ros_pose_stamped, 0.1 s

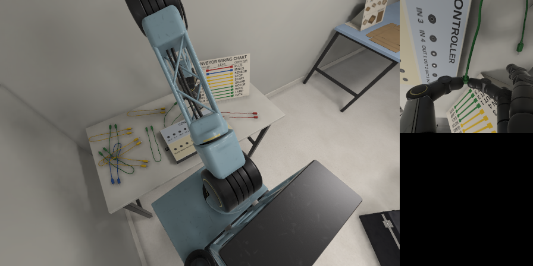R 620 -273 119, 6 -22 -97, 100 6 5, 6, tips 0 -18 157, 30 96 176, 0 12 160, -30 95 176. Base. Head -37 58. Camera -5 162 970, 43 -32 -85, -60 -80 0
pose: {position: {x: 0.6197, y: -0.2727, z: 0.1190}, orientation: {x: 0.683, y: 0.721, z: -0.060, w: 0.100}}
gripper: {position: 0.0062}
thumb: {thumb_x: 0.0000, thumb_y: -0.0176, thumb_z: 0.1569}
index: {index_x: 0.0303, index_y: 0.0959, index_z: 0.1757}
middle: {middle_x: 0.0000, middle_y: 0.0119, middle_z: 0.1595}
ring: {ring_x: -0.0303, ring_y: 0.0950, ring_z: 0.1765}
base: {forward: 0.0000, left: 0.0000, turn_left: 0.000}
head: {pan: -0.646, tilt: 1.009}

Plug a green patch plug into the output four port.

pose: {position: {x: 0.6088, y: -0.2795, z: 0.1187}, orientation: {x: 0.718, y: 0.695, z: -0.006, w: 0.038}}
gripper: {position: 0.0000}
thumb: {thumb_x: 0.0000, thumb_y: -0.0053, thumb_z: 0.1496}
index: {index_x: 0.0303, index_y: 0.0954, index_z: 0.1760}
middle: {middle_x: 0.0000, middle_y: -0.0088, middle_z: 0.1459}
ring: {ring_x: -0.0303, ring_y: 0.0954, ring_z: 0.1763}
